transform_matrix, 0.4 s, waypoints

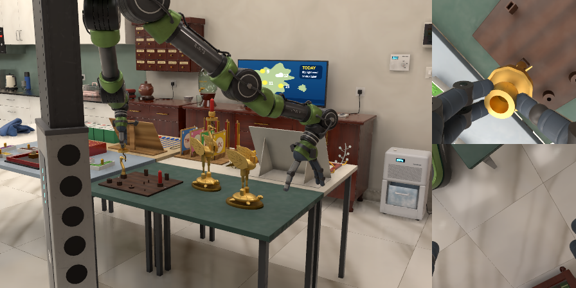R 629 -258 931, 0 0 -100, 100 0 0, 126, tips 0 -75 146, 12 74 147, -12 74 147. L 285 745 913, 10 24 -96, -35 -90 -26, 20, tips 0 18 144, 12 -19 146, -12 -20 146. Base. Camera -312 -1371 1377, 46 86 -21, 88 -47 1
right matrix: 0.000 1.000 -0.003 0.629 1.000 0.000 -0.001 -0.258 -0.001 -0.003 -1.000 0.931; gripper: 0.126; thumb: 0.000 -0.075 0.146; index: 0.012 0.074 0.147; middle: -0.012 0.074 0.147
left matrix: 0.933 -0.347 0.100 0.285 -0.361 -0.900 0.244 0.745 0.006 -0.264 -0.965 0.913; gripper: 0.020; thumb: 0.000 0.018 0.144; index: 0.012 -0.019 0.146; middle: -0.012 -0.020 0.146
base: 0.000 0.000 0.000

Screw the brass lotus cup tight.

right matrix: 0.000 1.000 -0.001 0.629 1.000 0.000 0.000 -0.259 0.000 -0.001 -1.000 0.932
left matrix: 0.166 -0.953 0.255 0.284 -0.986 -0.160 0.045 0.747 -0.003 -0.259 -0.966 0.913; gripper: 0.006; thumb: 0.000 -0.006 0.133; index: 0.012 0.000 0.139; middle: -0.012 0.001 0.138
